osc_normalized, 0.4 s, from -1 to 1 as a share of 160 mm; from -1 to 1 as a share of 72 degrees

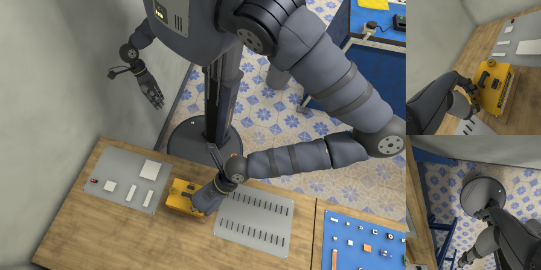R 174 -112 71, 9 92 -37, -8 -36 -93, 96, tips 15 -12 123, 21 106 124, 4 106 125, -13 107 122, -28 104 102. L 341 307 102, 0 0 -100, -98 21 0, 16, tips 16 -29 124, 24 -59 126, 7 -61 125, -10 -40 59, -21 -40 53. Base. Camera 424 392 847, -31 -30 -90, -68 73 -1

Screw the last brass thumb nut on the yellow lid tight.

[0.000, 0.000, 0.000, 0.000, 0.000, 0.000, -1.00, 0.000, 0.000, 0.000, 0.000, 0.000, 0.000, 0.000, 0.000, 0.000, 0.000, 0.000, 0.000, 0.000, 0.000, 0.000, 0.000, 0.004, 0.003, 0.006, -0.001, -0.035, 0.97, 0.000, 0.000, 0.000, 0.000, 0.000, 0.000, 0.000, 0.000, 0.000, -0.005, -0.010, -0.010, -0.004, -0.011, -0.014, 0.000, 0.000, 0.000]
